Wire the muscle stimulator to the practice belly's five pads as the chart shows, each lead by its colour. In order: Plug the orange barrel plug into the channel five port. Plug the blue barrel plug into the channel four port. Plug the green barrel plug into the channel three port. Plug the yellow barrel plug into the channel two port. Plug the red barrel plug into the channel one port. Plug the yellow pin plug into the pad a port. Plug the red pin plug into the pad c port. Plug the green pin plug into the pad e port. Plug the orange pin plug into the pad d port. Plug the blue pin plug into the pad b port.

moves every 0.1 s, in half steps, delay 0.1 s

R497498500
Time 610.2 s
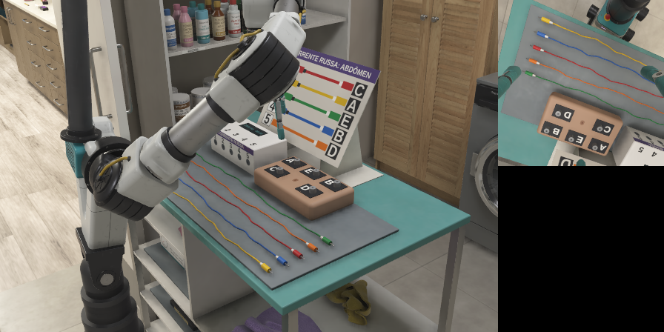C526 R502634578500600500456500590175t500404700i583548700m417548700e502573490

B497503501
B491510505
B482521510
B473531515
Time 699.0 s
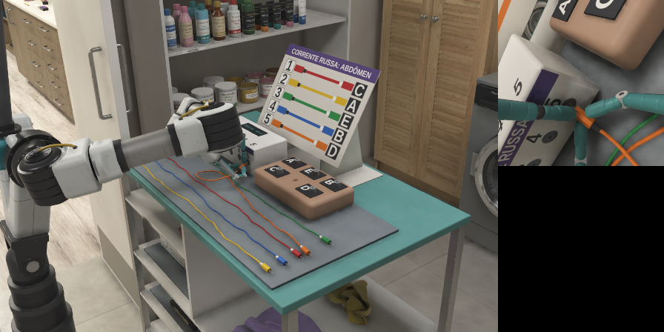C526 R489704653564564543447577464011t500487665i512505667m491505667e476624547

R500496500
R503496500
R504498501
hold
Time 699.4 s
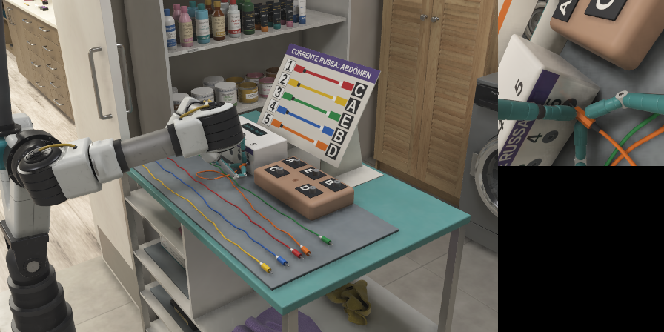C526 R489704653564564543447577464011t500487665i512505666m491505667e476623546

Ri486496492
hold
hold
R501496501506500494500
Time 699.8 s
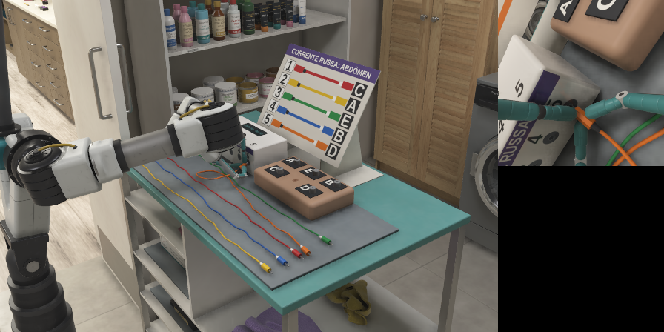C526 R490704654564564543447577464010t500488665i512506666m491505667e476623546

R503496503510500487500
R503494503514500477500
R503492503517500472500t500503499i486496493m514495492
R501488501520500469500e500518514
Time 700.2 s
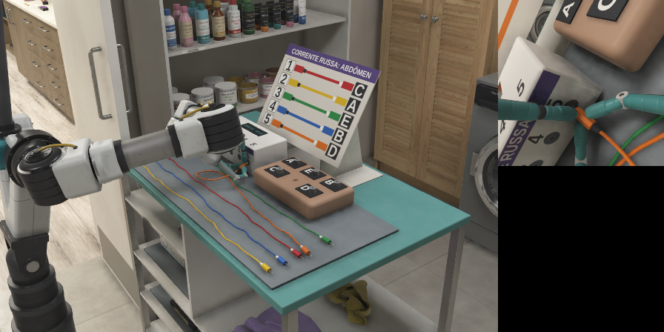C526 R490703654568557546453582468010t500488665i511506666m491505666e476626547

R501486501523500469500e500520514
R500486503523500469500i486496493e499522518
R500486503520500472500
R500486506514500480500t500503497i488493494m512492493
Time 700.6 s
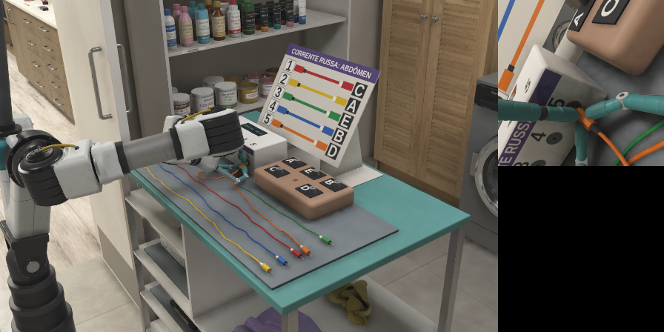C526 R491702654575541551466591476009t500491664i511506666m491506667e476628549

hold
hold
Ri488496495
hold
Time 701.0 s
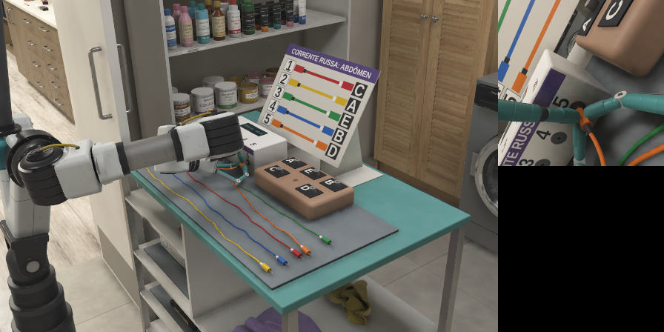C526 R491700654578532553474595482007t500492663i511504665m490504666e476630551

hold
R503494503t500506496i483493490m519492489
Rt500509494i480491487m522490486
R506494503i479491487
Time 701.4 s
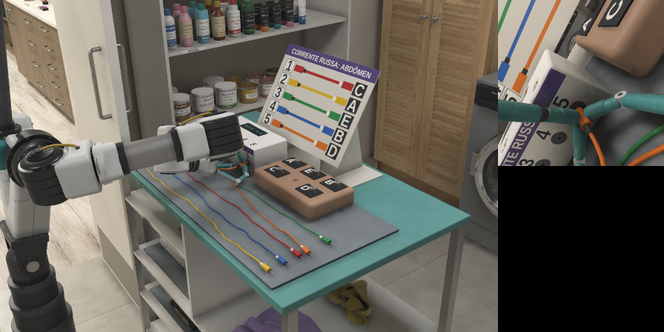C526 R491700654578532553474595482007t500493662i511504665m490504666e476630551

R508492506
R514492508
R517492511t500507496
R516492510m523489486
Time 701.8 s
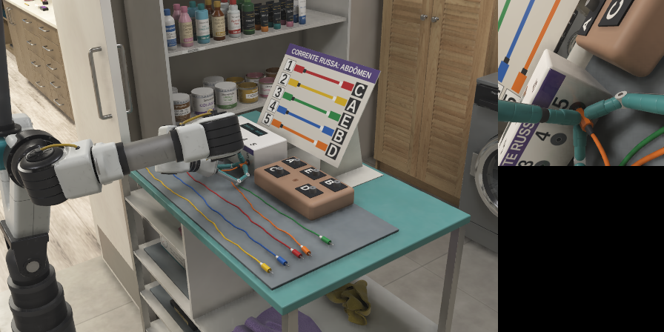C526 R491701655578532553474595482006t500494661i511505665m490504666e476630551

Rt500506497m523489485
R506492506
R500492503t500506498
R499492501i478490487m523490485
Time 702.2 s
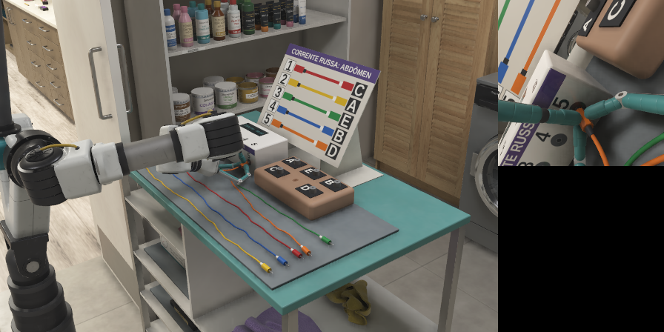C526 R492701655578532553474595482006t500493661i511505665m490504666e476631551

hold
hold
hold
hold
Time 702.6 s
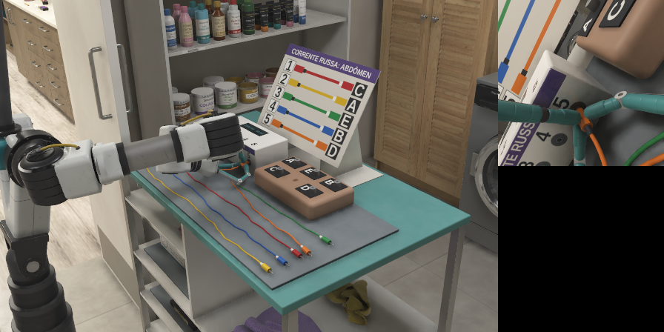C526 R492700655578532553474595482006t500493661i511505665m490504666e476631551

R500492503
R500490503
R503490503
R506488506i478491486m524490484
R508488506t500506498
R511488508
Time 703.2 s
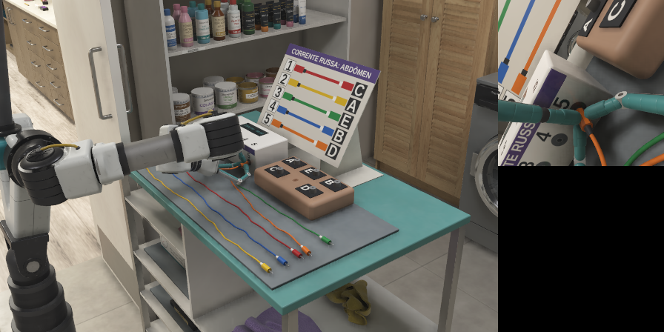C526 R492700655578532553474595482006t500494661i511505665m490504666e476630551

R516490510t500505498m524490484
R517490511
Re499494501
R508492508
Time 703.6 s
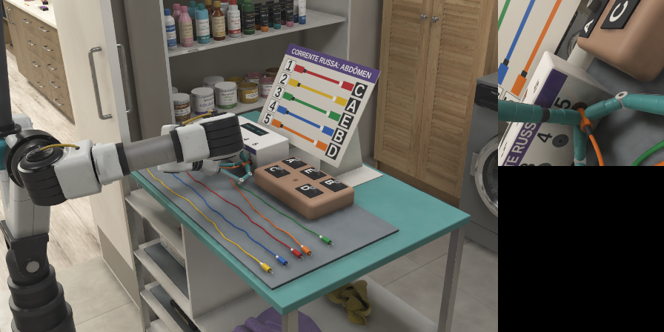C526 R493700655578532553474595482006t500494662i511505665m490504666e476630550

R503492506
R499492504
R497492503m524491483
R497492503501500499500
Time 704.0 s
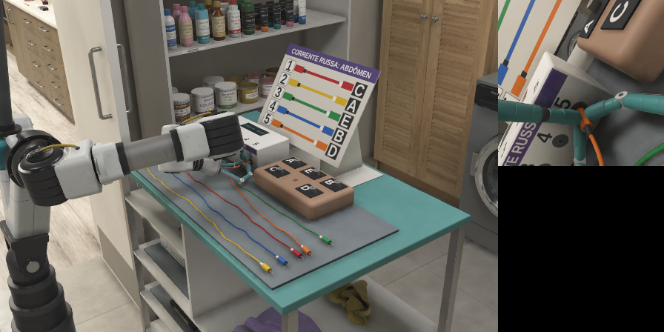C526 R493700655578532553474595482006t500493662i511505665m490504666e476630551

hold
Rm525491483
Rt500505498
Ri477491486
R499492504500498500500e500490497
R501492501500492500500e499474490
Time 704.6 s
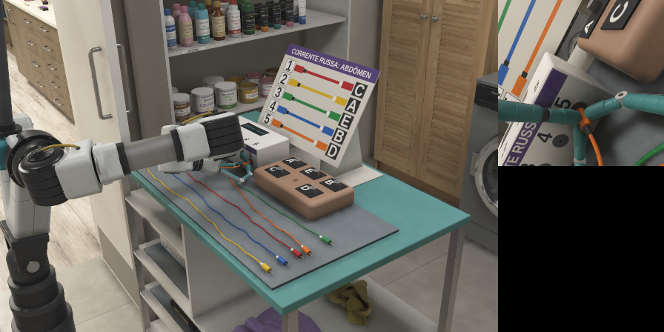C526 R493700655579531553474595482006t500493662i511505665m490504666e476630551

Re499468490
R504492501501492499500
R504492504t500510493i477488487m524488485
R506492506
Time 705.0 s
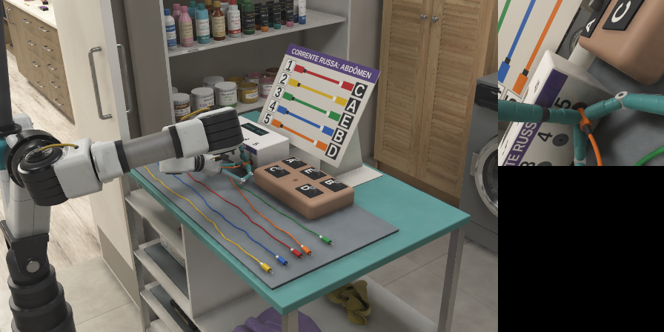C526 R493700655576532557475595481006t500493662i511505665m490504666e476627550

hold
R506490506t500510494
hold
hold
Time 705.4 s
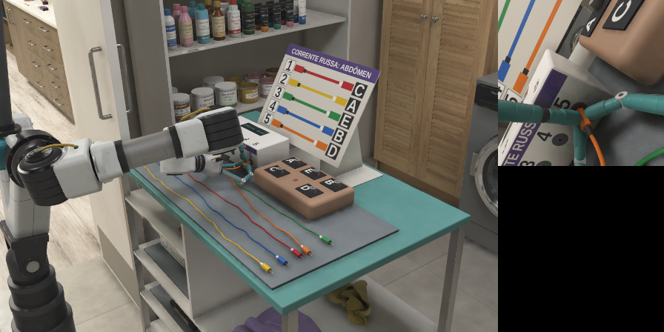C526 R493700655576532557475595481006t500494661i511506665m490504666e476627549

R507488504
R507486504
R508486506
R510486507
R511486508
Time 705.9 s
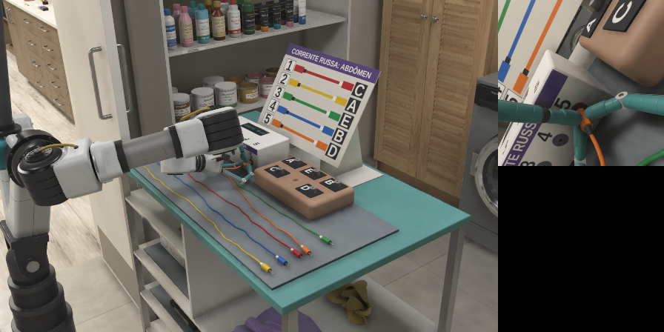C526 R494700655576532557475595481006t500494661i511506665m490505667e476626549

R513486510e497490503
R513486510e497490503
R511486511e499492501
hold
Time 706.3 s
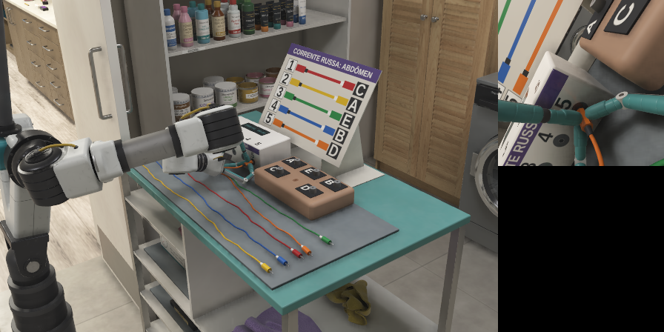C526 R495700656576532557475595481006t500495661i511506666m490505667e475625549

hold
R499488507
R493490504
R493492504
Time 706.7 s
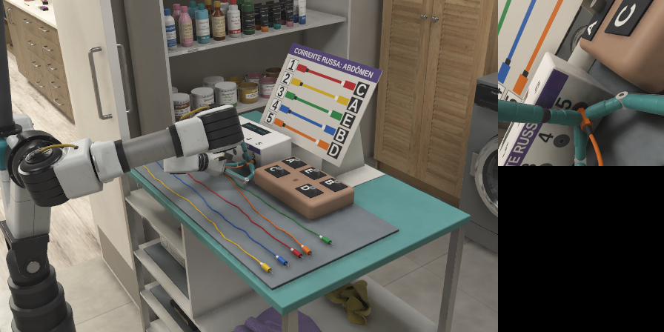C526 R496700656576531557475595481006t500495661i511506666m491505667e475625549

hold
hold
R497494503m524487484
R499496501500500500500t500505498i482491490m518491488
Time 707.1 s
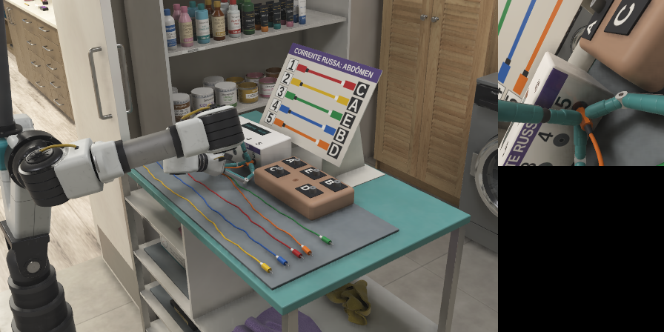C526 R496700656576531557475595481006t500494661i511505666m491504668e475626550

Rt500497503i493497497m505498496
R499496501t500491505i502502500m496503499e500494497
R499498501500496500500t500490506i503503501m495504500e493476507
R500500500500494500500t500492504i503504501m495505500e486454517
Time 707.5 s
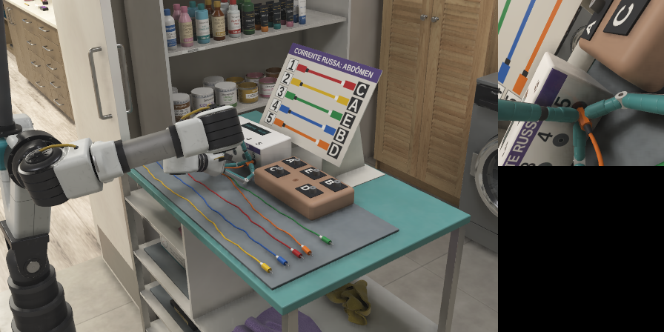C526 R496700656576531557475595481012t500488666i512506666m489505667e476626549

R494504494500494500500t500497501i502503501e483448523
R490500490499494499500t500500499i500501500m500501500e483454520
R490500490e489472511
R493498493500498500500i500499500m501499500e494484503
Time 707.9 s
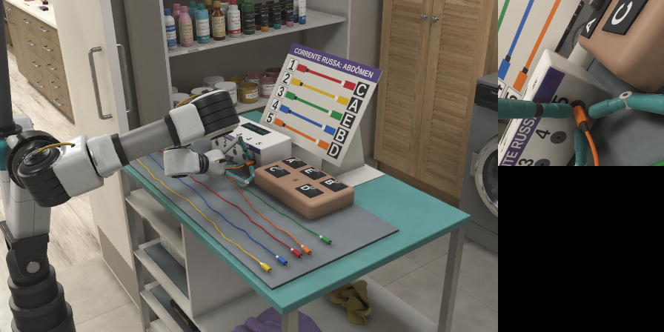C526 R495701655574531560476595480020t500484667i514509667m486509667e473617553

hold
hold
hold
hold
R499496501501506496500t500505500i496498500m504498500
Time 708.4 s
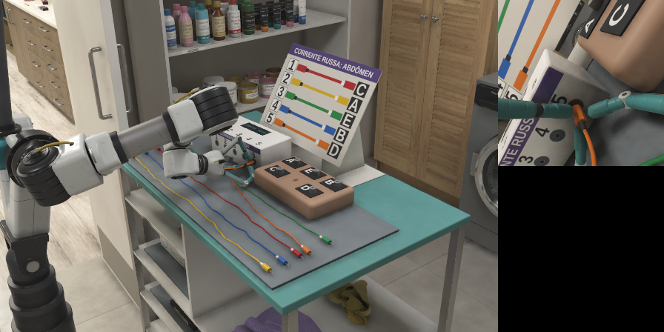C526 R494701654574531560476595480019t500484667i514508667m486508667e472616553

R499496501503512494500
R497496503503512494500t500504500i496498500m504498500
Rt500499500i496497500m499500500
Rt500503498i497498498m503498498
